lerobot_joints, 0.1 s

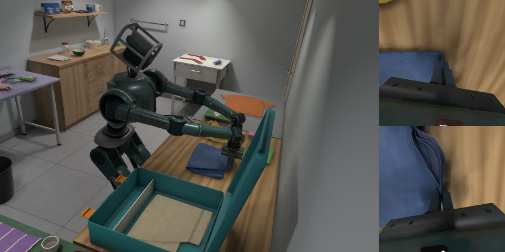R joints 84 0 -98 28 -74 77 -64, 625 -46 818, -2 21 -98, 100 -1 -3, 6. L joints 81 7 -85 40 -97 87 108, 612 96 818, -3 -1 -100, 96 -26 -2, 6. Torso joints 325. Base. Camera 693 -1321 1646, -21 87 -45, 96 28 9
{"right_j1.pos": 84.2, "right_j2.pos": 0.2, "right_j3.pos": -97.9, "right_j4.pos": 27.9, "right_j5.pos": -73.9, "right_j6.pos": 77.0, "right_j7.pos": -63.9, "right_grip.pos": 6, "left_j1.pos": 81.0, "left_j2.pos": 6.5, "left_j3.pos": -85.3, "left_j4.pos": 39.8, "left_j5.pos": -97.3, "left_j6.pos": 86.6, "left_j7.pos": 107.8, "left_grip.pos": 5, "t1.pos": 324.5, "forward.pos": 0.0, "left.pos": 0.0, "turn_left.pos": 0.0}

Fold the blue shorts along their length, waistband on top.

{"right_j1.pos": 84.3, "right_j2.pos": 0.1, "right_j3.pos": -97.9, "right_j4.pos": 27.8, "right_j5.pos": -74.0, "right_j6.pos": 76.7, "right_j7.pos": -64.0, "right_grip.pos": 5, "left_j1.pos": 81.0, "left_j2.pos": 6.5, "left_j3.pos": -85.3, "left_j4.pos": 39.8, "left_j5.pos": -97.5, "left_j6.pos": 86.3, "left_j7.pos": 107.8, "left_grip.pos": 0, "t1.pos": 324.5, "forward.pos": 0.0, "left.pos": 0.0, "turn_left.pos": 0.0}
